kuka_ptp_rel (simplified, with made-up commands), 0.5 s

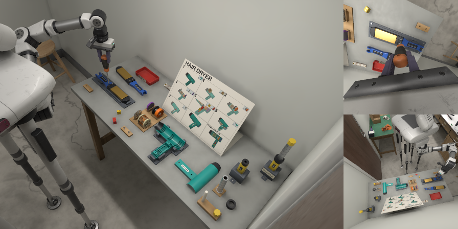R joints -56 108 66 109 64 105 104, 653 -24 216, 0 0 -100, -27 96 0, 31. Torso joints 507. Base. Camera -140 -793 1021, 60 27 -75, 48 -87 7

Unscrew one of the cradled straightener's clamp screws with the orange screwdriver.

PTP_REL {A1 -2.26, A2 4.78, A3 4.09, A4 0.96, A5 -2.53, A6 -5.87, A7 -38.86}
GRIP(21.3)
SET_torso({t1 0.9})
